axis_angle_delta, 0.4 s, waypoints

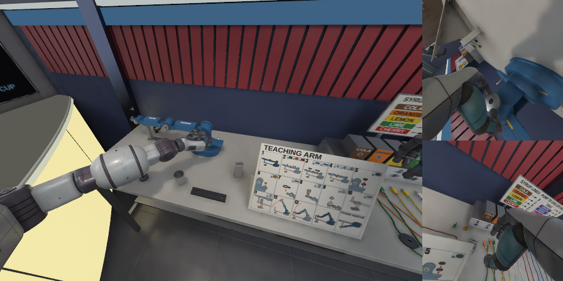R 539 -641 1112, -1 0 -100, 86 -50 -1, 54, tips 21 21 153, 30 95 154, 5 96 154. L 832 88 1004, 98 -19 0, 19 95 26, 24, tips 24 -27 133, 26 -88 135, 9 -56 79. Base. Head 3 39. Camera 186 5 1483, 78 4 -63, 5 -100 0

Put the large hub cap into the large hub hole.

right position: -0.1 0.0 0.0; rotation: 0.08 -0.62 0.78 0.3; gripper: 5.5; thumb: 0.0 0.0 0.0; index: 0.1 -0.1 0.0; middle: 0.0 0.0 0.0
left position: 0.2 0.0 0.0; gripper: 0.9; thumb: 0.1 -1.1 -0.4; index: 0.2 1.1 -0.3; middle: 0.0 0.0 0.0
base: 0.0 0.0 0.0
